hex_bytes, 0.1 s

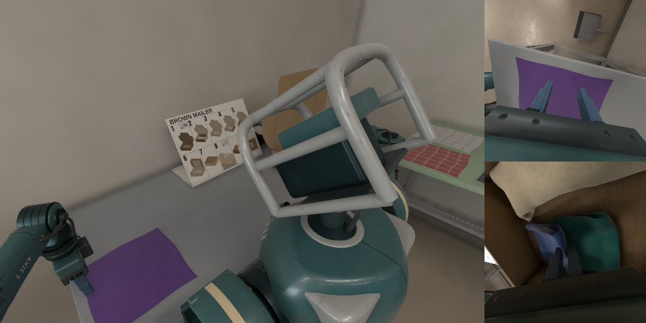R 343 579 951, -34 89 -31, 69 46 56, 10. L -392 543 353, 3 100 2, -67 0 74, 47. Base. Camera 624, -1 52 86, 100 2 0

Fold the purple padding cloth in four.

80480E7F27CB800803D9E80080080080080080091A800800800
